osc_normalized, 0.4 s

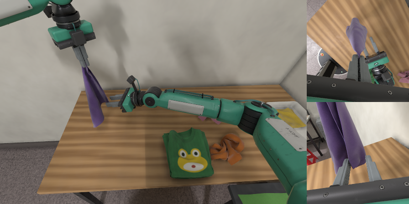R 615 166 952, 24 92 -32, 97 -26 0, 32. L 597 210 1163, -1 -1 -100, 65 -76 0, 2. Base. Head -3 46. Camera 137 -3 1432, 69 -4 -72, -5 -100 0

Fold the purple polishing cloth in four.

[-0.007, 0.004, -0.002, -0.002, 0.003, 0.001, 0.62, 0.000, 0.000, 0.000, 0.000, 0.000, 0.000, 1.00, 0.000, 0.000, 0.000, 0.000, 0.000]
